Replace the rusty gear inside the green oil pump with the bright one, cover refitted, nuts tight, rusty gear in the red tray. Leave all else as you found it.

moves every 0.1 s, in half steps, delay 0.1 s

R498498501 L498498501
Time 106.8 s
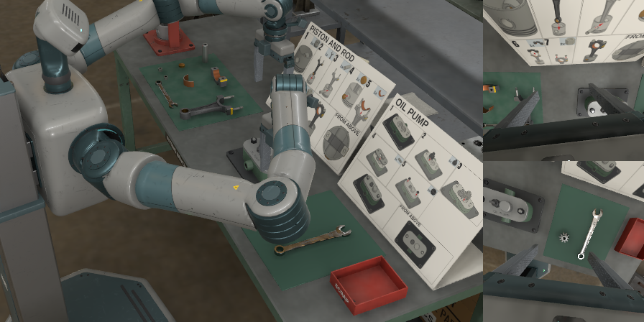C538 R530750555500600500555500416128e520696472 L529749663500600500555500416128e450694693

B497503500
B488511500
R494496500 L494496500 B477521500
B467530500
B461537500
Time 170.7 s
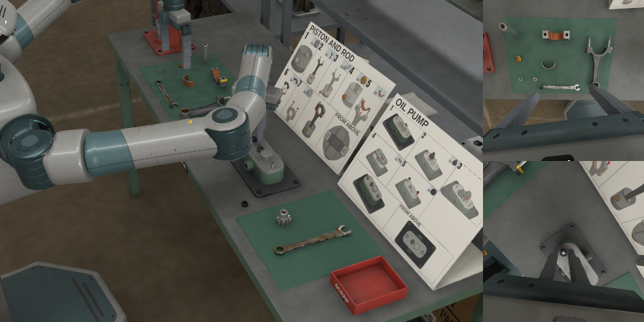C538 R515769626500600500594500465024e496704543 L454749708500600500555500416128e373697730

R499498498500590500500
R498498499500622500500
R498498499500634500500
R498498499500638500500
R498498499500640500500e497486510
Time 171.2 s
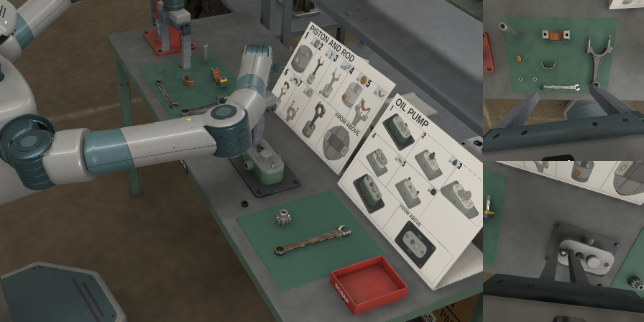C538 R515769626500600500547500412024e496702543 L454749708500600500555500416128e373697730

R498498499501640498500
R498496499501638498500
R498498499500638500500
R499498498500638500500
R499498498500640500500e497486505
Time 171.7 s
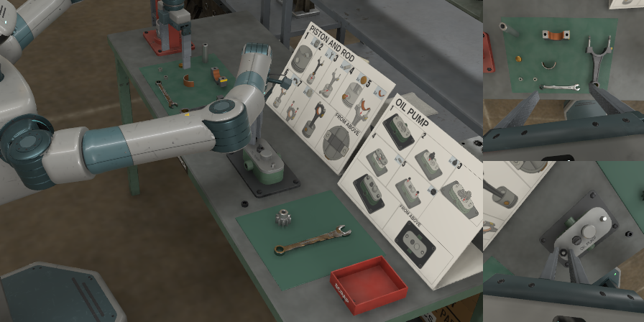C538 R515769626500600500439500421024e495699543 L454749708500600500555500416128e373697730

R499498498500638500500
R498496499502638499500
R498498499502638499500
R498498499501638498500e495484505
R498498499500640500500
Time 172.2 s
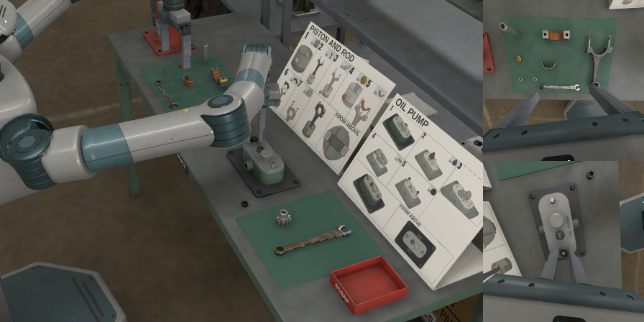C538 R515769626500600500400500503024e495696543 L454749708500600500555500416128e373697730

R498498499500640500500
R498496499500638500500
R498498499500638500500e495484511
R498498499500638500500
R498498499501638498500
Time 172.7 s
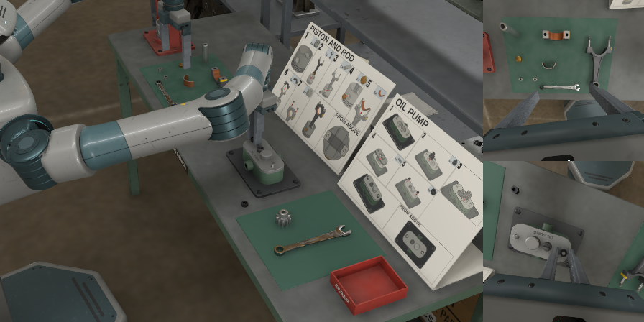C538 R515769626500600500452500588024e494692544 L454749708500600500555500416128e373697730

R499496498501638498500
R497498497501638498500e493480511
R499498498500636500500
R498498499500618500500
R498498499500594500500
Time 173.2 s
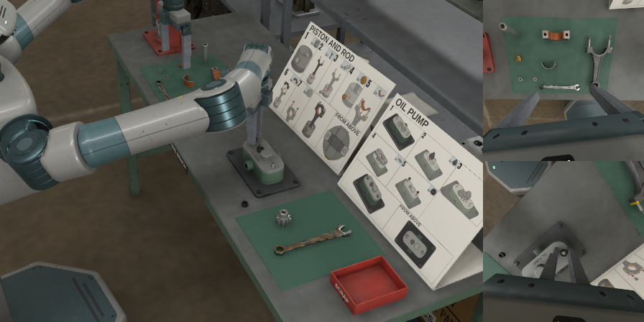C538 R515769626500600500551500586024e492687545 L454749708500600500555500416128e373697730

R498496499500558500500
R498498499500528500500
hold
R498498499500502500476
hold
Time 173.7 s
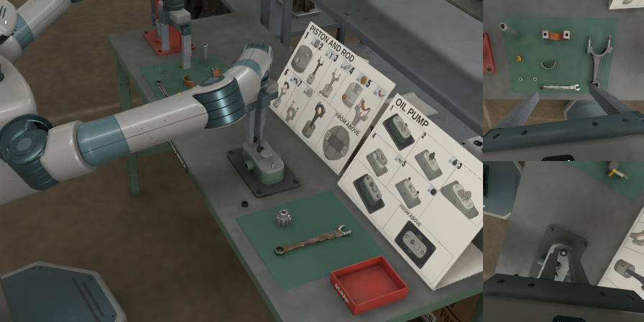C538 R515769626500600500577500564022e491685546 L454749708500600500555500416128e373697730

hold
hold
R499498498500492500500
R499498498500454500500
R499498498500408500500e506516502
R499498498500376500500
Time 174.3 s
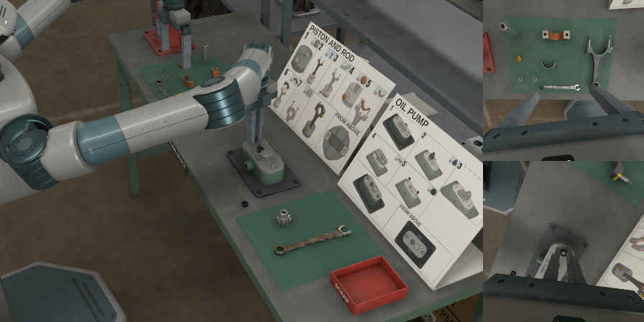C538 R515769626500600500567500575016e491686545 L454749709500600500555500416128e373697730

R499498498500364500500
R499498498500362500500
R499498498500362500500
R499498498500362500500e506522502
R499498498500362500500
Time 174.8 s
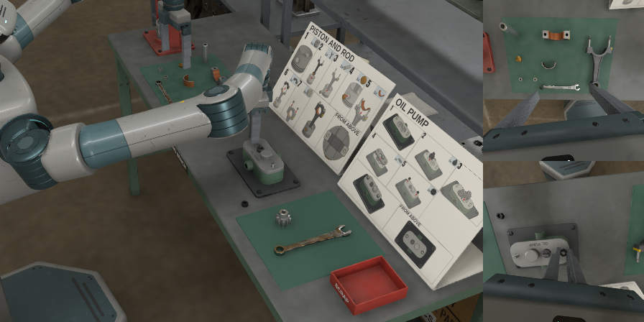C538 R515769626500600500472500596016e493690544 L454749709500600500555500416128e373697730

R499498498500362500500
R499498498500362500500
R499498498500362500500
R499498498500362500500e505518505
R499498498500362500500
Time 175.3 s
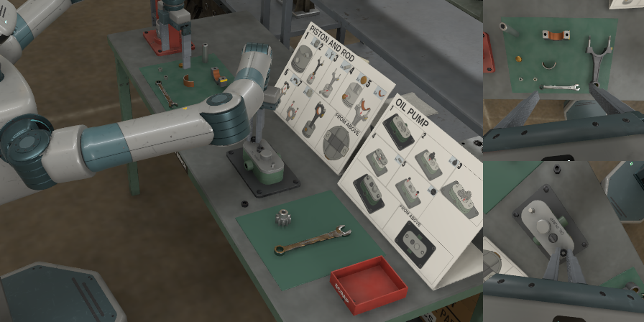C538 R515769626500600500403500525016e494695543 L454749709500600500555500416128e373697730

R499498498498362499500
R499498498498360499500
R499498498498360499500
R499498498500362500500e502514507
R499498498500362500500
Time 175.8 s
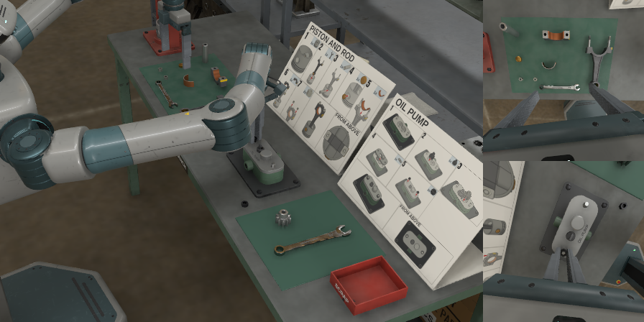C538 R515769626500600500438500422016e495699543 L454749709500600500555500416128e373697730

R499498498500362500500
R499498498498360499500
R499498498498362499500
R499498498498362499500e502512509
R499498498500362500500
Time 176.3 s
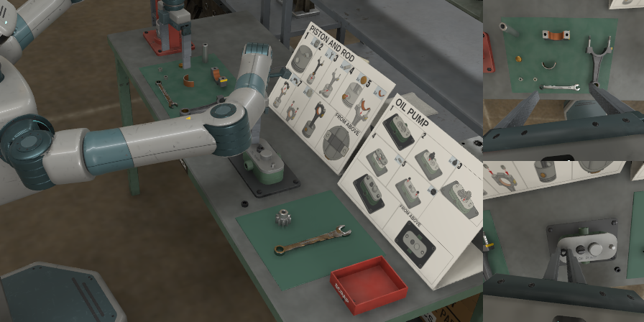C538 R515768626500600500536500407016e496702543 L454749709500600500555500416128e373697730

R499498498500364500500
R499498498500382500500
R499498498498406499500
R499498498498442499500
hold
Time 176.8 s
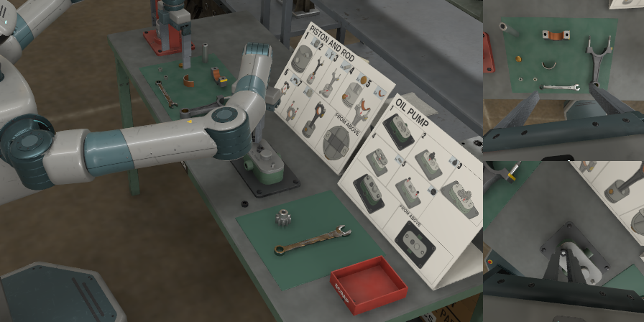C538 R515768626500600500593500462016e496704543 L454749709500600500555500416128e373697730

R499498498500490500500
hold
hold
hold
R499498498500502500510
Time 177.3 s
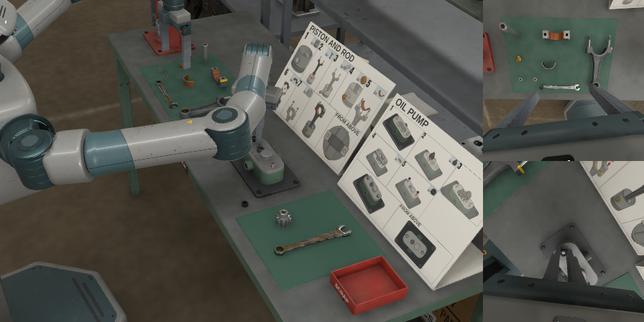C538 R515768626500600500594500466016e496704543 L454749709500600500555500416128e373697730

R499498498500502500508
hold
hold
R498498501501508498500
R498498501501546498500e498492506
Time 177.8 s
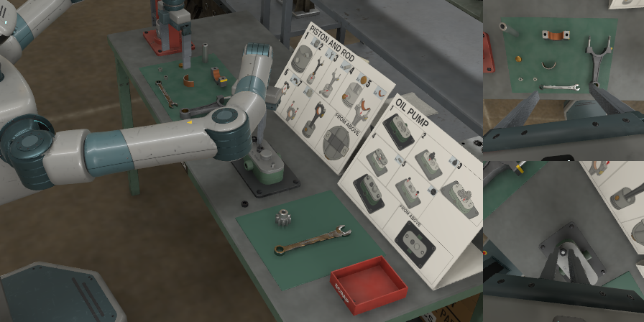C538 R515769626500600500594500465024e496704543 L454749708500600500555500416128e373697730

R498498499500590500500
R498498499500622500500
R496498499500636500500
R498498499500638500500e497488505
R499498498500638500500
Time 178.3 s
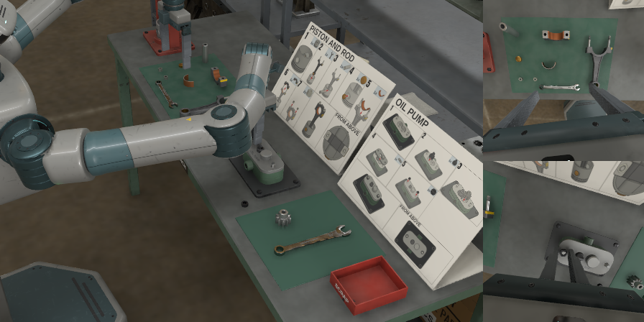C538 R515769626500600500537500407024e496702543 L454749708500600500555500416128e373697730

R499498498500638500500
R498498499500638500500
R498498499502640501500
R498496499502640499500e497484503
R499496498501640498500
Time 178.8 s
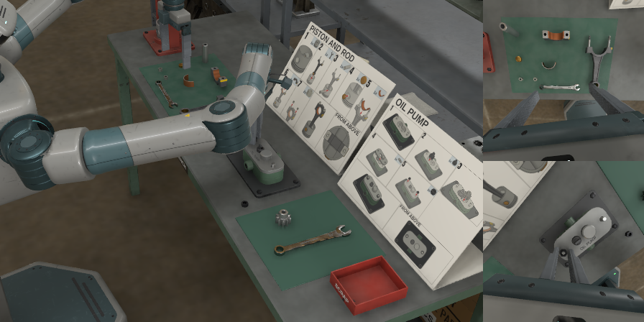C538 R515769626500600500447500415024e495700543 L454749709500600500555500416128e373697730

R499496498500638500500
R498498499500638500500
R498498499500638500500
R498498499501638498500e496484507
R498498499501638498500
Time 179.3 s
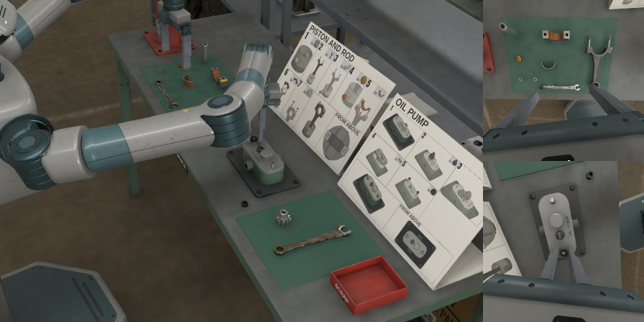C538 R515768626500600500401500513024e494695543 L454749709500600500555500416128e373697730

R498498499500638500500
R498498499502638501500e495484509
R498498499502638501500
R499498498501640498500
R497498497500640500500
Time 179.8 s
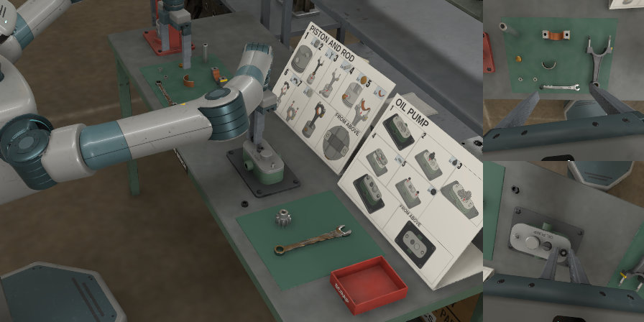C538 R515769626500600500452500588024e494692544 L454749709500600500555500416128e373697730

R498496499500638500500e493480513
R498498499500638500500
R498498499500636500500
R499498498500618500500
R499498498500594500500
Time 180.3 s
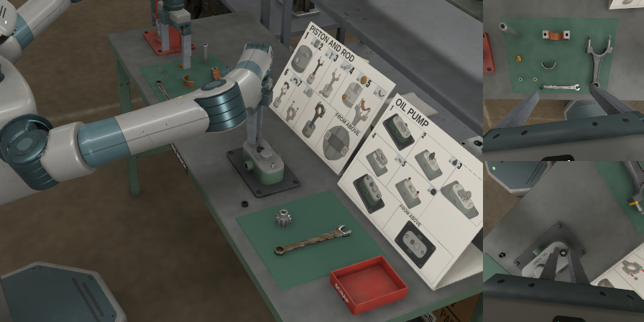C538 R515769626500600500551500586024e492687545 L454749709500600500555500416128e373697730

R498496499500558500500
R498498499
hold
R498498499500502500476
hold
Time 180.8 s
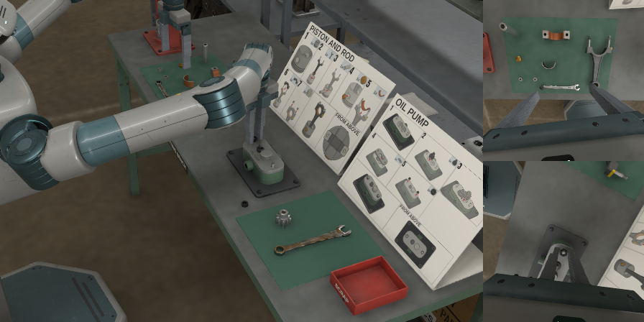C538 R515768626500600500577500564024e491685545 L454749708500600500555500416128e373697730

hold
hold
R499498498500492500500
R499498498500452500500
R499498498500408500500
R499496498500376500500e506520500
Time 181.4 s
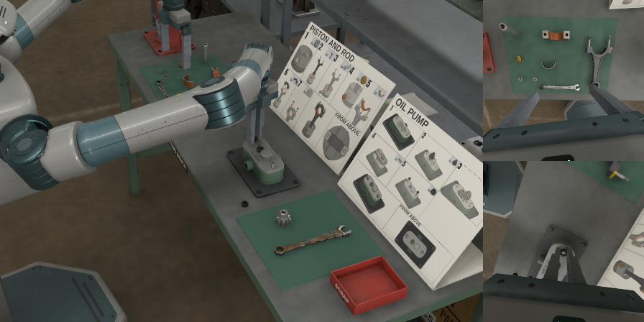C538 R515768626500600500572500570016e492686545 L454749709500600500555500416128e373697730

R498496499500366500500
R498496499500362500500
R498496499500362500500
R499496498500362500500
R499496498500362500500e506520502
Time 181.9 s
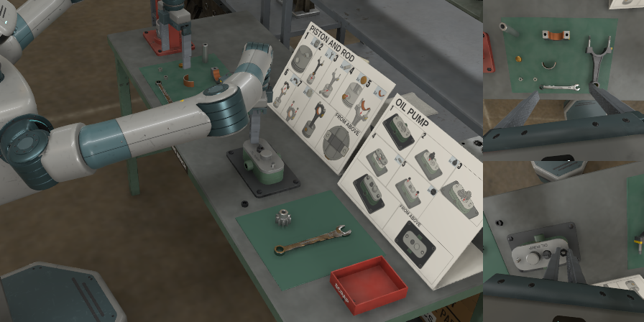C538 R515768626500600500472500596016e493691544 L454749708500600500555500416128e373697730

R499496498500362500500
R499496498500362500500
R499496498500362500500
R499496498500360500500
R499494498500360500500e503516503
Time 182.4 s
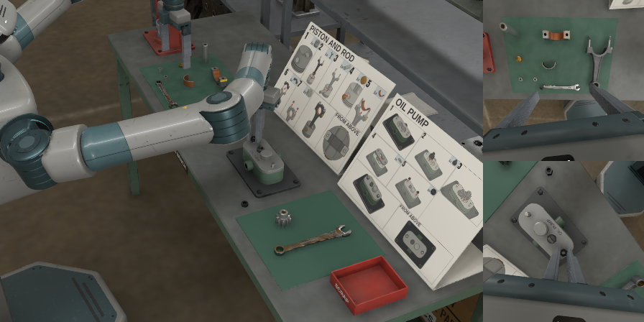C538 R515768626500600500403500525016e495695543 L454749709500600500555500416128e373697730

R499494498500362500500
R499494498500362500500
R499494498500362500500
R499494498500362500500e502514507
R499494498500362500500
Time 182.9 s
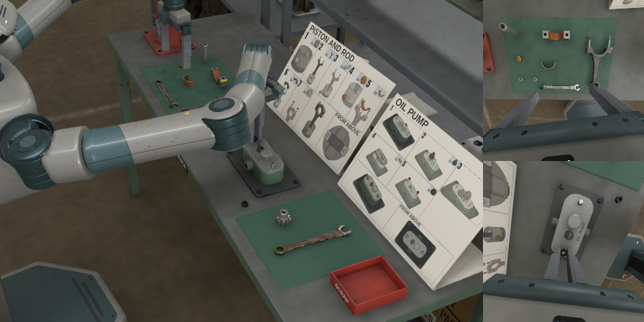C538 R515768626500600500423500436016e495698543 L454749709500600500555500416128e373697730

R499494498500362500500
R499494498498360499500
R499494498498360499500e502512509
R499494498500364500500
R499494498500378500500
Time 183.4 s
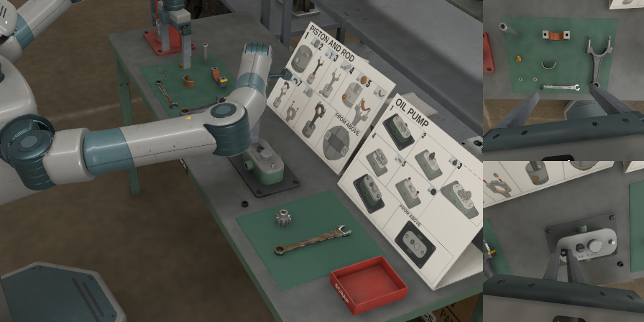C538 R515768626500600500516500401016e496701543 L454749709500600500555500416128e373697730

R499494498500400500500
R498496499500436500500
hold
hold
hold
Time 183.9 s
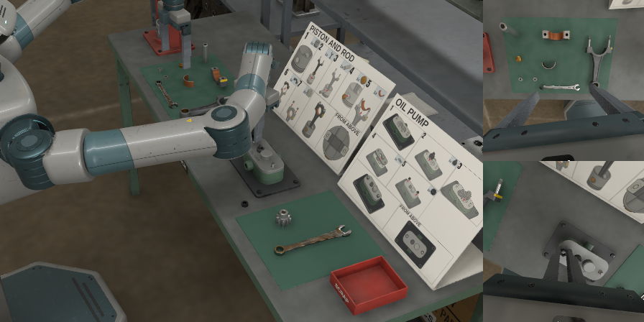C538 R516767626500600500574500433016e496703543 L454749708500600500555500416128e373697730

hold
R497492497
R499484498
R498472499
R496466499
R481472501
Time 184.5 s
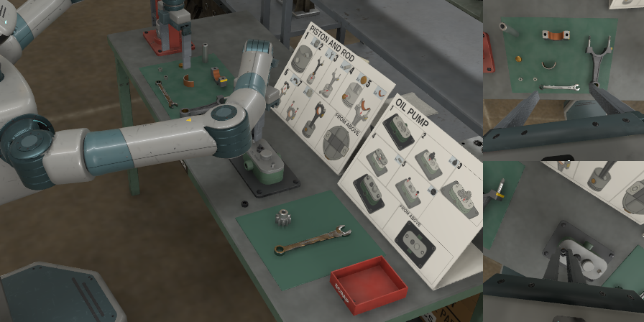C538 R515766626500600500574501433016e496702543 L454749708500600500555500416128e373697730

R460484502e498486501
R425496503e498488499
R395506505
R379522505500498500500
R381542505
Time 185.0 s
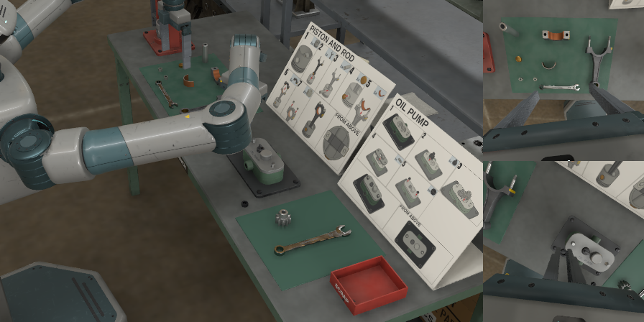C538 R505763627500600500574500433016e495699542 L454749708500600500555500416128e373697730

R401568505
R427586503
R456588501e506542510
R480574499
R492550498
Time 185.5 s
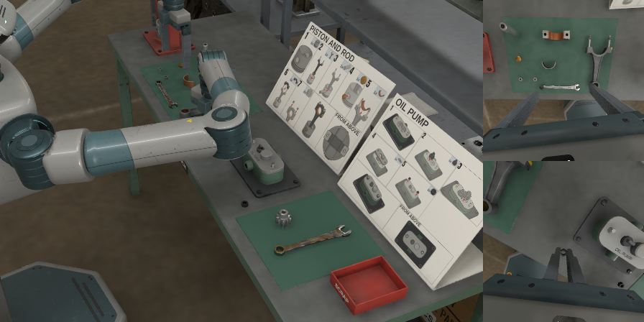C538 R486777628500600500575500433016e496705544 L454749709500600500555500416128e373697730

R496528499
R499512498
hold
hold
hold
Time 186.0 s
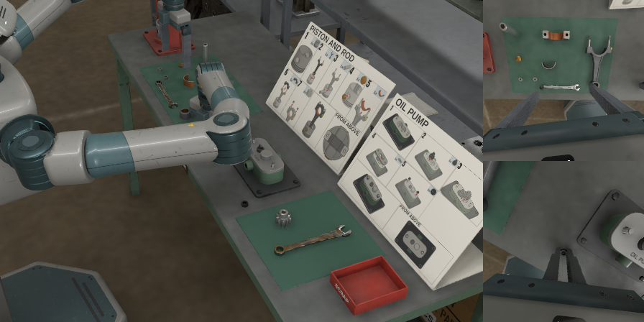C538 R485784628500600500574500433016e497708544 L454749708500600500555500416128e373697730

hold
R501500498
hold
hold
R501500498500500500518
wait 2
R498498499
hold
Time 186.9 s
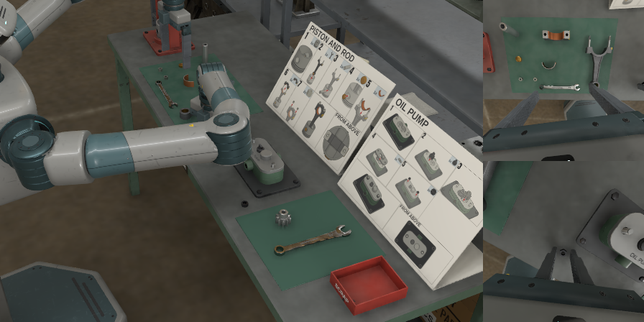C538 R485784628500600500574500433034e497708543 L454749708500600500555500416128e373697730

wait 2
R498486499
R498472499
R498454499
R499444498500502500540
R503446497500508500540
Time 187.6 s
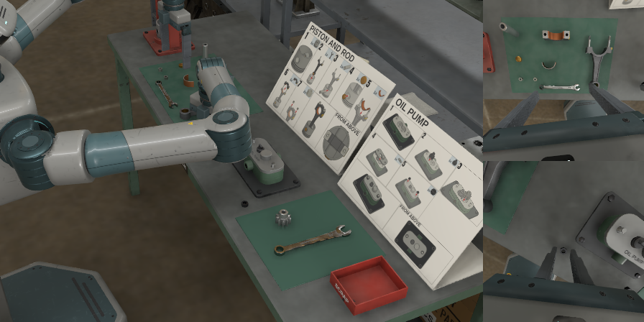C538 R485778628500600500574500433034e496705543 L454749709500600500555500416128e373697730

R512452493500520500540
R529452485500546500540
R547444477500576500540
R563442471500602500522e495464474
R573450468500616500500
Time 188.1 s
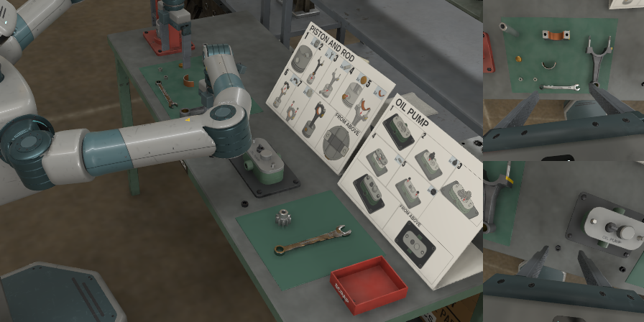C538 R492767624500600500543500410088e495699539 L454749708500600500555500416128e373697730

R578466465500624500500
R580482463500626500500
R582492464500628500500e497492479
R580496463499626498500
R578498465499622498500
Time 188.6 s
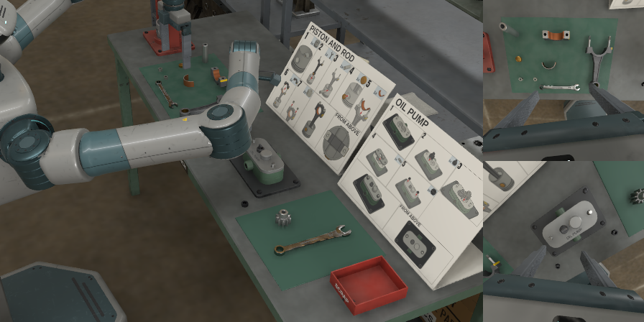C538 R510763617499600500451500413088e495695533 L454749708500600500555500416128e373697730

R571496467501614498500
R557496474501590498500
R538498481501562498500
R519498491501534498500
hold
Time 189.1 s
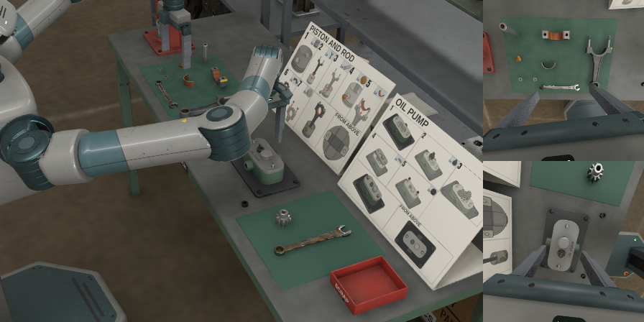C538 R521763612500600500410500456088e494695531 L454749708500600500555500416128e373697730

hold
hold
R498498499
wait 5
R498512499
R498528501
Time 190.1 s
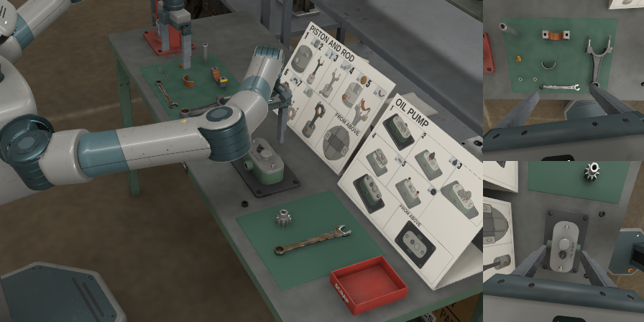C538 R522763612500600500409500459088e494695530 L454749708500600500555500416128e373697730

R498540499
R498540499e504516507
R498534499
R496526499500500500500
R496514499
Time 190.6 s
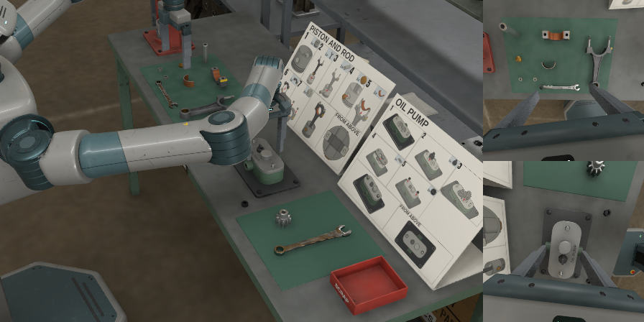C538 R522771612500600500409500459088e495699531 L454749708500600500555500416128e373697730

hold
hold
R498498499500500500460
R498498499500500500460
R498498499500500500460
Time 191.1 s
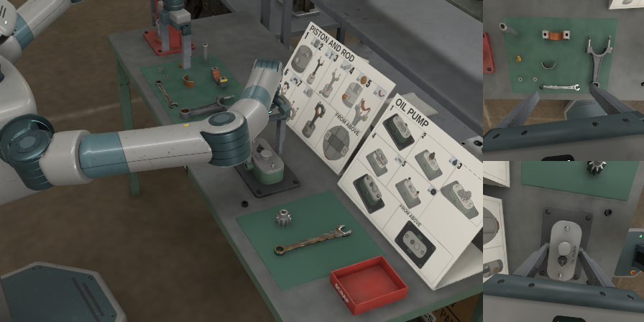C538 R522772612500600500409500460072e495699531 L454749708500600500555500416128e373697730

R498498499500500500490
R498498499500500500490
R498498499500500500490
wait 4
R498492499
R498484499
R498472499
R498464499
R498458499
R496454499
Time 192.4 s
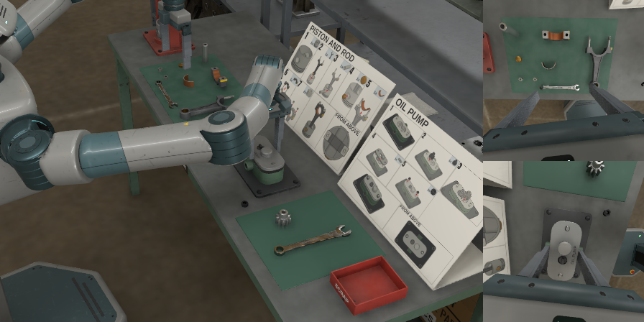C538 R522768612500600500409500459072e495697530 L454749708500600500555500416128e373697730

R487464494
R472478488
R445490475
R420494464
R402502455e492494444
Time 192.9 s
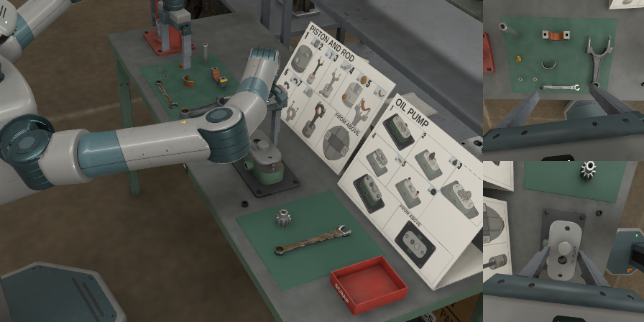C538 R518763610500600500409500460072e494695528 L454749708500600500555500416128e373697730

R396512454e492496446
R402534455
R415554461
R437572471
R459578483
